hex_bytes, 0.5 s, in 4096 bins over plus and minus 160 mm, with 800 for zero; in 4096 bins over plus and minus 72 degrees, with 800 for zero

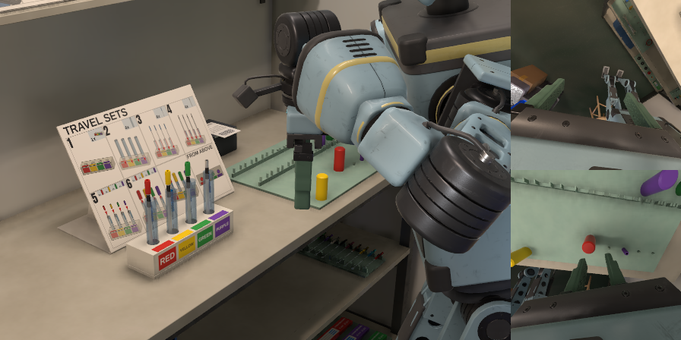R 254 684 1859, 1 100 -1, 28 1 96, 34. L 70 426 940, 0 100 0, 5 0 100, 110. Base. Camera 807, 0 40 92, 100 -1 0

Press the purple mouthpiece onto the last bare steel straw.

655B959AF800800800B1A800800800800800800000800800800
